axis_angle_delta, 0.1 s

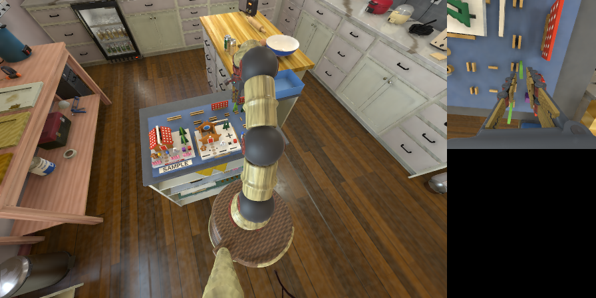R 600 -415 114, 0 0 -100, 98 -20 0, 23. Base. Camera 31 145 836, 39 -31 -87, -62 -79 0

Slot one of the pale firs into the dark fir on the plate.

position: 0.0 0.0 -0.3; rotation: -0.54 -0.83 -0.11 0.1; gripper: 0.0
base: 0.0 0.0 0.0
